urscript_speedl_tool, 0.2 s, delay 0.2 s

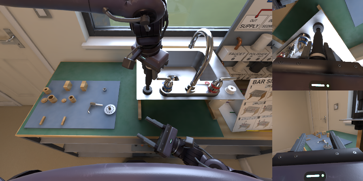R 33 462 162, -86 -19 46, 47 0 88, 66. L 55 318 319, 15 98 16, -71 0 70, 32. Base. Head 0 53. Camera 646, 0 80 60, 100 0 0

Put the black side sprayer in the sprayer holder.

speedl(in_tool([0.000, 0.000, 0.000, 0.00, 0.00, 0.00]), a=5) # right
rq_move(102) # right
speedl(in_tool([0.009, -0.001, 0.015, 0.00, -0.05, 0.00]), a=5) # left
rq_move(253) # left
set_base([0.000, 0.000, 0.00])
set_head([0.00, 0.00])
